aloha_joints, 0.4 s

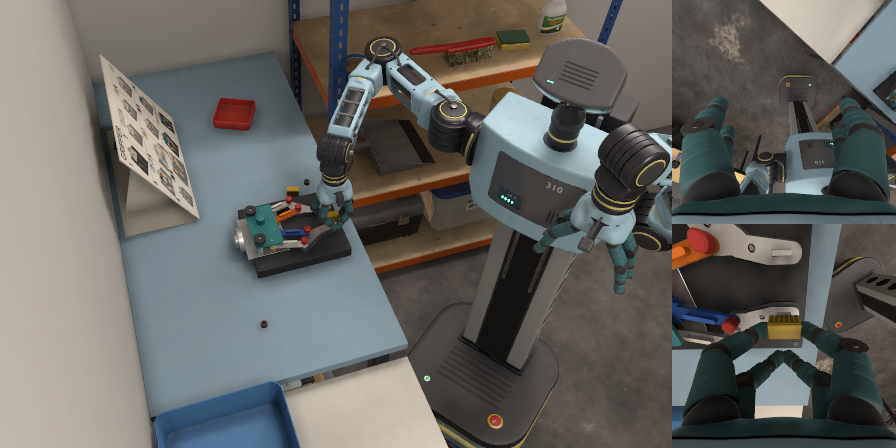R joints 89 120 -98 137 -94 79 54, 268 -410 89, 6 6 -100, -80 59 -1, 25, tips 19 -20 130, 19 21 131, -19 4 131, -19 -5 131. L joints 162 15 -136 59 -26 115 -60, 412 166 532, 0 0 -100, 0 -100 0, 112, tips 19 66 131, 19 -66 131, -19 -66 131, -19 66 131. Torso joints 713. Base. Camera 1181 223 1375, -54 -37 -76, -59 81 2
[2.819, 0.260, -2.365, 1.025, -0.453, 2.013, -1.053, 1.00, 0.019, 0.066, 0.131, 0.019, -0.066, 0.131, -0.019, -0.066, 0.131, -0.019, 0.066, 0.131, 1.546, 2.093, -1.715, 2.397, -1.643, 1.374, 0.939, 0.23, 0.019, -0.020, 0.130, 0.019, 0.021, 0.131, -0.019, 0.004, 0.131, -0.019, -0.005, 0.131, 0.713, 0.000, 0.000, 0.000]

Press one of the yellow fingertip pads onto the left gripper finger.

[2.819, 0.260, -2.365, 1.026, -0.453, 2.013, -1.053, 1.00, 0.019, 0.066, 0.131, 0.019, -0.066, 0.131, -0.019, -0.066, 0.131, -0.019, 0.066, 0.131, 1.532, 2.082, -1.738, 2.386, -1.663, 1.344, 0.948, 0.10, 0.019, -0.001, 0.122, 0.019, -0.012, 0.113, -0.019, -0.029, 0.107, -0.019, 0.027, 0.108, 0.713, 0.000, 0.000, 0.000]
